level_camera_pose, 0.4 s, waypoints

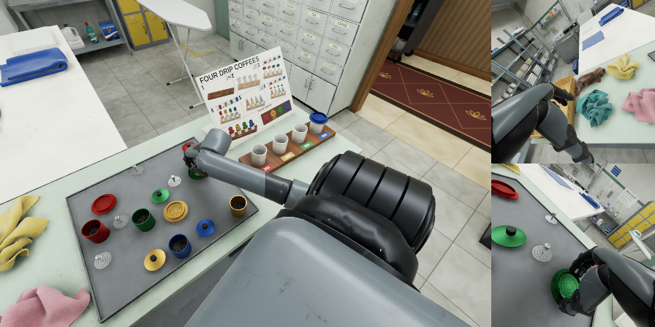R -176 629 495, -3 100 1, -75 -3 67, 53, tips 17 12 124, 27 82 124, 6 82 124, -13 40 60. L -586 296 -209, 1 100 0, 89 0 -46, 96, tips 17 13 122, 29 -106 123, 6 -107 125, -18 -107 121. Base. Head -52 50. Camera 660, 0 77 64, 100 0 0
R456657374497600501425497567053t500500500i500500500m500500500r500500500 L354574198501600500589500454096t500500500i500500500m500500500r500500500 B500500500 E500500

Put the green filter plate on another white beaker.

R459653375498600501426497567038t501511499i499493499m500494499r500501497
